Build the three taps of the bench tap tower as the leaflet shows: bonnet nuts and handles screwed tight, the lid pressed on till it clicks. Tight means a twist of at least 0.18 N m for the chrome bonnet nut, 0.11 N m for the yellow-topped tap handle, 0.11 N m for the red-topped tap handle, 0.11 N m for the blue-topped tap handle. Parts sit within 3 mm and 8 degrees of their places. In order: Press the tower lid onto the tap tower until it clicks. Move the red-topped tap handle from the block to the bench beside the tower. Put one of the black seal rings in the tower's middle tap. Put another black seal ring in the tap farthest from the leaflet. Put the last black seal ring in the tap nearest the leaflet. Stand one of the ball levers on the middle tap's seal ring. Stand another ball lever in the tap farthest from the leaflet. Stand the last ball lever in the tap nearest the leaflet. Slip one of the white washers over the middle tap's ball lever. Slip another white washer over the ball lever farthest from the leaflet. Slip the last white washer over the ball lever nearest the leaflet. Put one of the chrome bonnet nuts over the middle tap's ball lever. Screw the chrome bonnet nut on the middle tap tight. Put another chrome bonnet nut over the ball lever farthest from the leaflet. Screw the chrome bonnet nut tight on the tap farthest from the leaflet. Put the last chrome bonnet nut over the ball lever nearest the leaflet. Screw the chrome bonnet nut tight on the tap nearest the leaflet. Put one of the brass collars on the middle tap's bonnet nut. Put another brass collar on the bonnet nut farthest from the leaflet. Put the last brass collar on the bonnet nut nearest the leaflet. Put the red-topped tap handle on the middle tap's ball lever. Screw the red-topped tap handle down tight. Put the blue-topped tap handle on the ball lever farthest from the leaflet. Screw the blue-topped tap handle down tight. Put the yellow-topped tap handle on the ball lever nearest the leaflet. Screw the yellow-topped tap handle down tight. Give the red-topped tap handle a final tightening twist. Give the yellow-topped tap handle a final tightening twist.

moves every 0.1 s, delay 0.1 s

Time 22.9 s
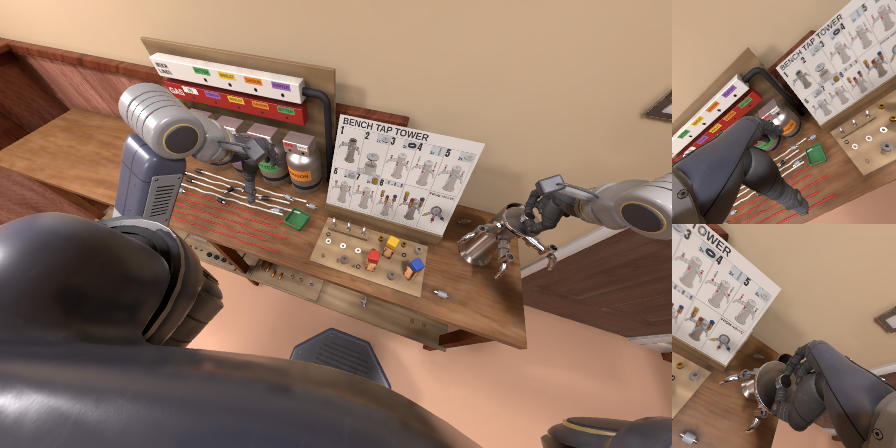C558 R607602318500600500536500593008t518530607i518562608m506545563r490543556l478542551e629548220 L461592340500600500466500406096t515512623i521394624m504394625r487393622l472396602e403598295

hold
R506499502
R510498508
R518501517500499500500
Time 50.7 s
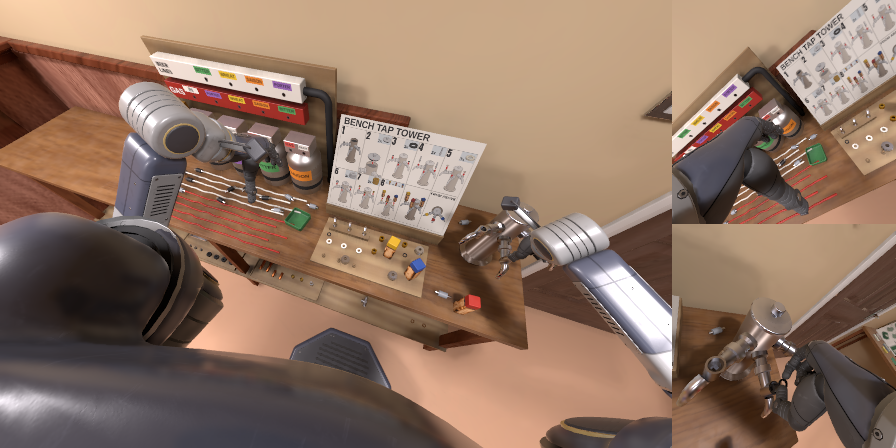C558 R617631309500600500588500547003t518533607i519558608m507544564r490542558l478542552e622586223 L461592340500600500466500406096t515512623i521394624m504394625r487393622l472396602e403597295

R498509499
R499505499
hold
hold
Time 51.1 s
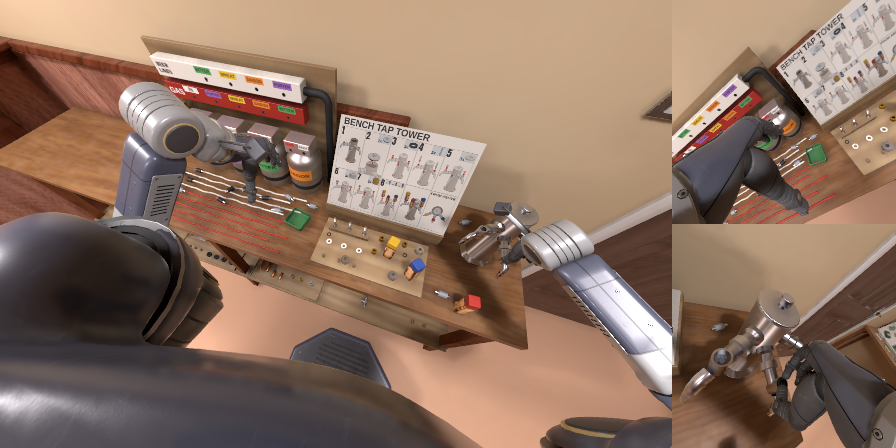C558 R616634309500600500588500547003t518533607i519558608m507544564r490542558l478542552e622588223 L461592340500600500466500406096t515512623i521394624m504394625r487393622l472396602e403597295

hold
Rt500502498i500498499
Rt500500499i500499500
Rt500498500i500502500
Rt500497501i500503500
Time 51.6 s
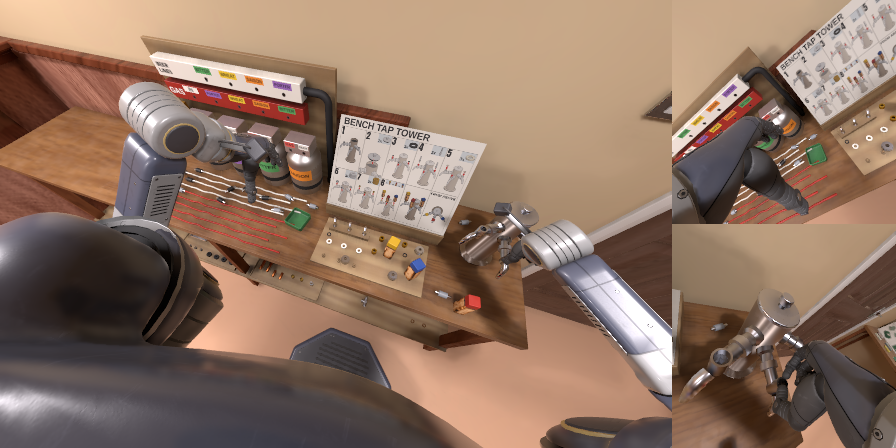C558 R616634309500600500588500547003t518533606i518558608m507544564r490542558l478542552e622588223 L461592340500600500466500406096t515512623i521394624m504394625r487393622l472396602e403597295

Rt500495501i500505500
Rt500495500i499507500m500499505r500498503l501498503
Ri499506500m500500506r500497504l500499503
Rm500500506r500499506l501497504
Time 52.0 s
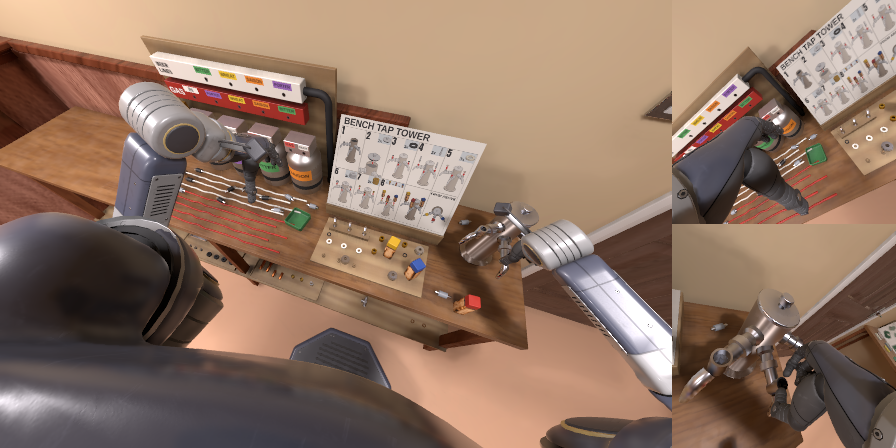C558 R616634309500600500588500547012t518527607i518565608m507544567r490541559l479540554e622588223 L461592340500600500466500406096t515512623i521394624m504394625r487393622l472396602e403597295

Rm499500505l501498503
Rr500501503l501499503
Rm500500503r500500502
Rr500500502
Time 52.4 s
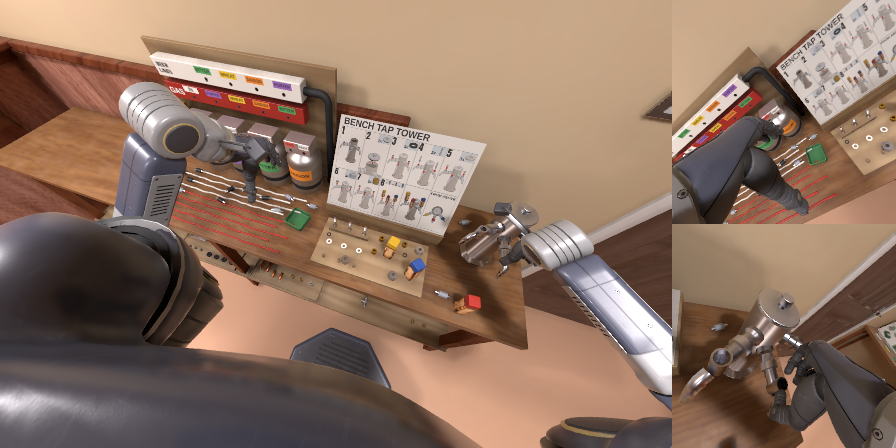C558 R616634309500600500588500547014t518526607i518567608m506544574r490540565l479539558e622588223 L461592340500600500466500406096t515512623i521394624m504394625r487393622l472396602e403597295

Rm500500501l500500501
Rl500500501
hold
R499495499
R499488499
R498477500500496500500e506487501
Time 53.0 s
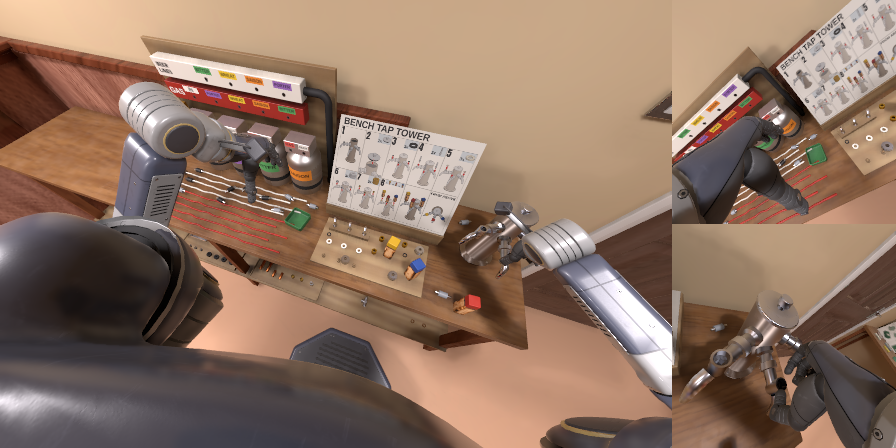C558 R616632309500600500588500547014t518526607i518567608m506544574r490540566l479539559e622587223 L461592340500600500466500406096t515512623i521394624m504394625r487393622l472396602e403597295

R496463501500487500500e509478496
R489461503500480500500e509478494
R480468506500477500500e506483500
R470483510500473500500e504490502
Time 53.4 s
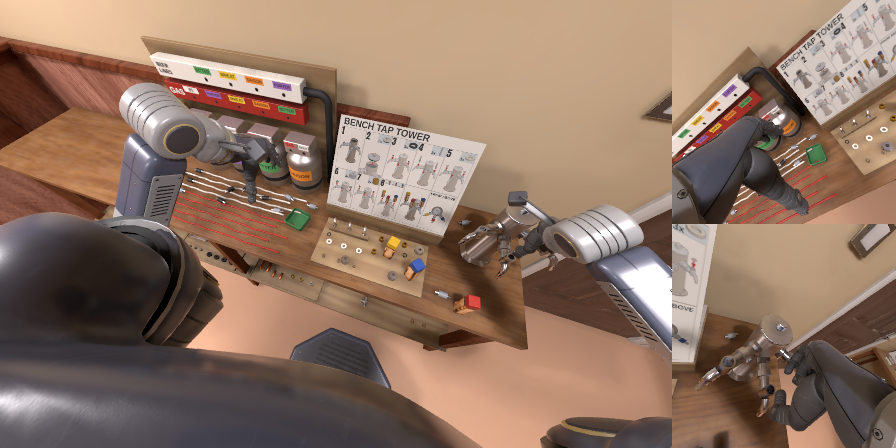C558 R611617311500600500573500569014t518526607i518567608m506544574r490540566l479539559e625578222 L461592340500600500466500406096t515512623i521394624m504394625r487393622l472396602e403598295

R461502514500467500500e501498502
R458517515500462501500e499504501
R459526515500460501500e499505502
R461532514501459501500
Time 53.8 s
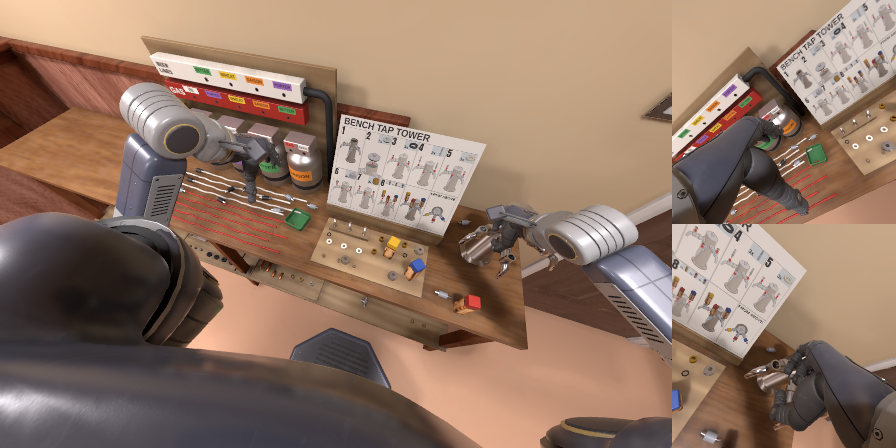C558 R594623318500600499525501597014t518526607i518567608m506544574r490540566l479539559e626578224 L461592340500600500466500406096t515512623i521394624m504394625r487393622l472396602e403598295

R463536513501459501500
R464539512501461500500
R464542512501464500500
R465547513501471501500e493511530
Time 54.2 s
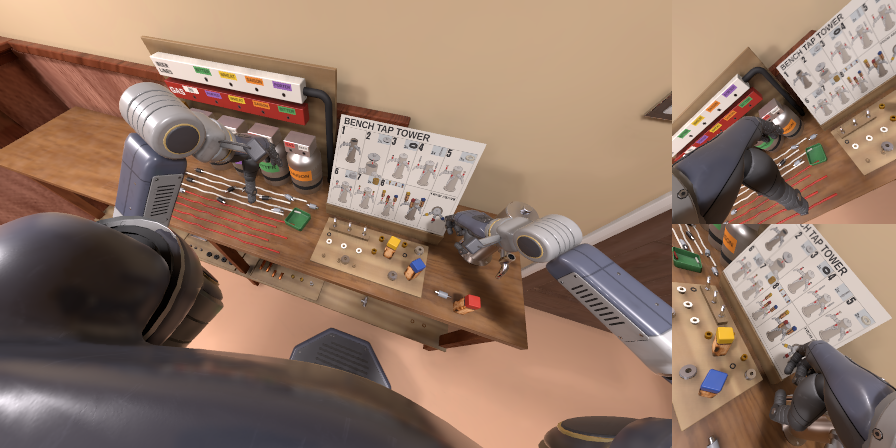C558 R578639324500600500467500594014t518526607i518567608m506544574r490540566l479539559e624581232 L461592340500600500466500406096t515512623i521394624m504394625r487393622l472396602e403598295

R466551512500481501500
R469553510500490500500
R473551508
R481542505
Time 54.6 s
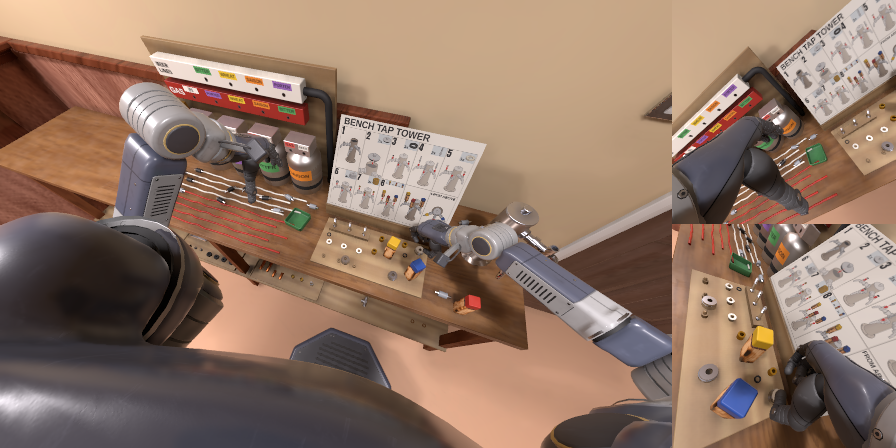C558 R565661330500600500449500586014t518526607i518567608m506544574r490540566l479539559e618592243 L461592340500600500466500406096t515512623i521394624m504394625r487393622l472396602e403598295

R490529501e489514507
R497516499
R500507499
hold
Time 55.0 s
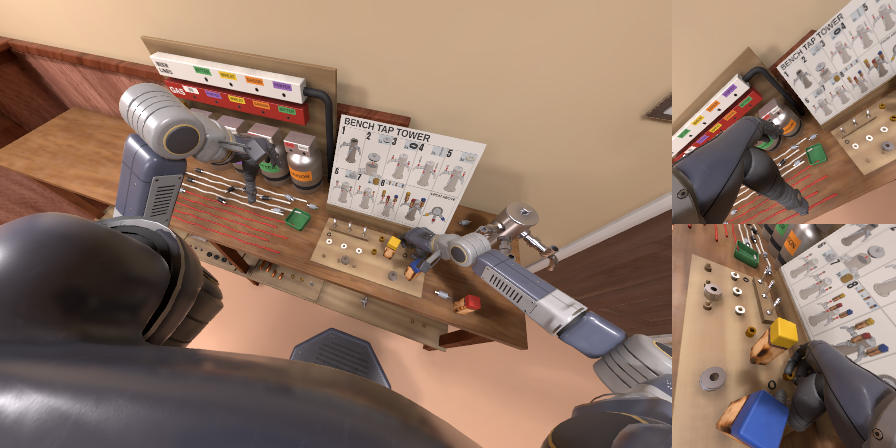C558 R562670330500600500450500586014t518526607i518567608m506544574r490540566l479539559e615596245 L461592340500600500466500406096t515512623i521394624m504394625r487393622l472396602e403598295

hold
hold
R499507499
R498514500
R498516501
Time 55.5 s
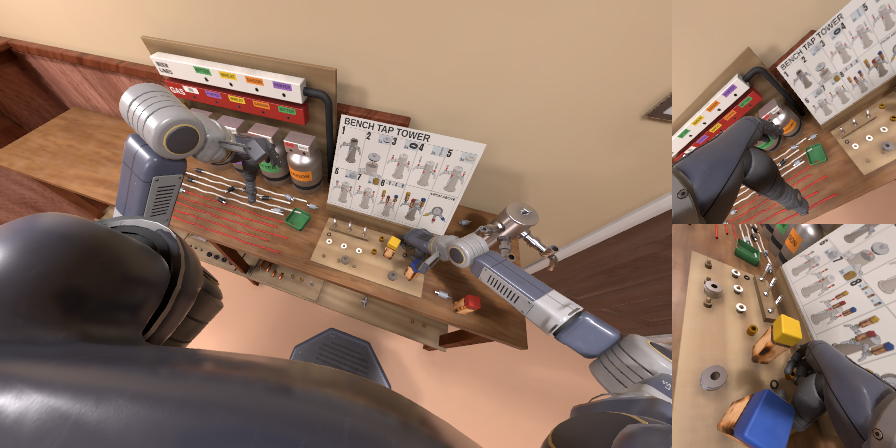C558 R562673331500600500450500587014t518526607i518567608m506544574r490540566l479539559e613597245 L461592340500600500466500406096t515512623i521394624m504394625r487393622l472396602e403598295

R499513500
R498510499
R499507500
hold
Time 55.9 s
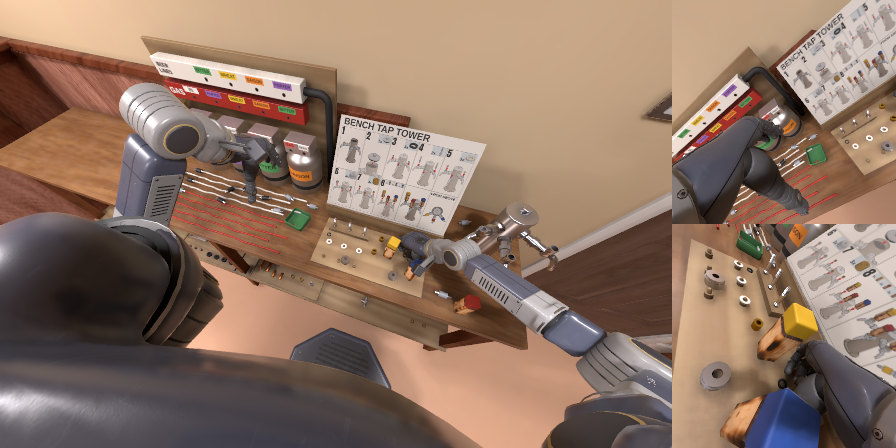C558 R561678331500600500450500587014t518526607i518567608m506544574r490540566l479539559e612599246 L461592340500600500466500406096t515512623i521394624m504394625r487393622l472396602e403598295

R500500499
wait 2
Rt500505499i500495500
hold
Rt500505500
Ri501495500
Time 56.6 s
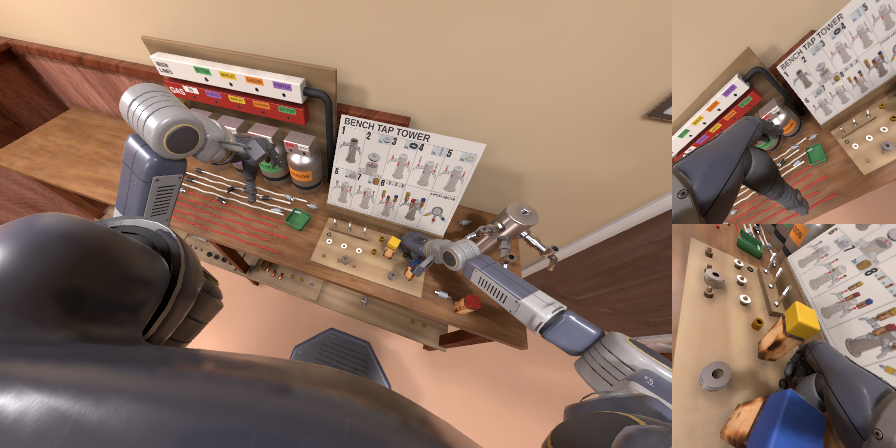C558 R561678331500600500450500587008t518530606i518563608m506544574r490540566l479539559e611599246 L461592340500600500466500406096t515512623i521394624m504394625r487393622l472396602e403598295

Ri501495500
Rt500502500
Rt500503500i500495500
Rt500499500i500499500
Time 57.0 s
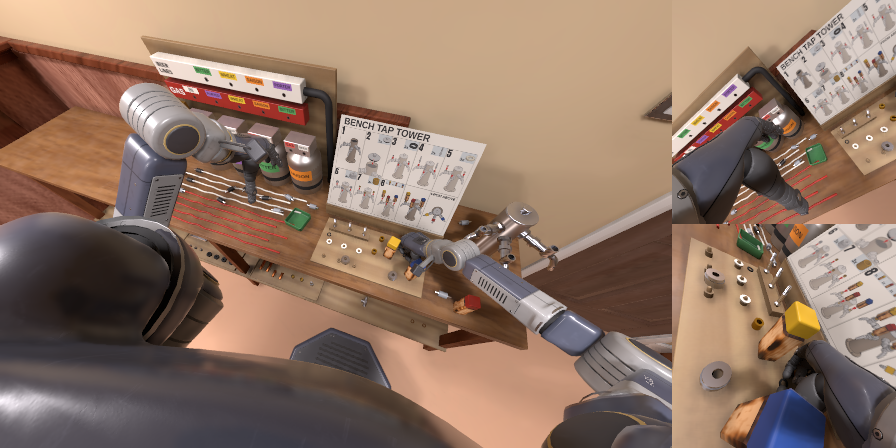C558 R561678331500600500450500587004t518533607i519559608m506544574r490540566l479539559e612599246 L461592340500600500466500406096t515512623i521394624m504394625r487393622l472396602e403598295

Rt500501498i500497498m500500499r500500499l500501499
Rt501503497i501497497m500500497r500500497l500500497
R500498499t500504498i500496498
R500494499m500500497r500500497l501500497
